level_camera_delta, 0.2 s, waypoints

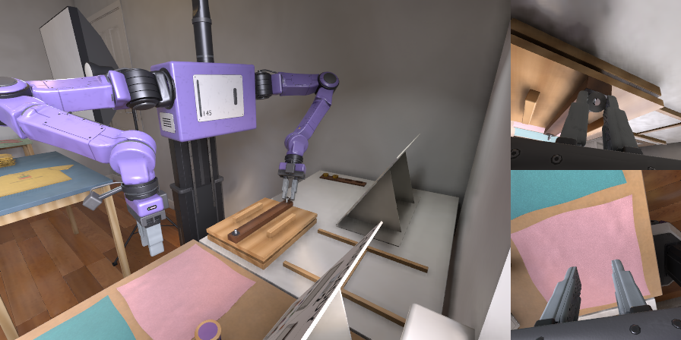R -243 326 473, 0 100 0, -67 0 74, 40. L 109 386 830, -20 83 -52, 93 0 -36, 21. Base. Camera 1239, -1 32 95, 100 3 0

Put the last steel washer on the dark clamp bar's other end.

R500500500 L500486501508500497479 B500500500
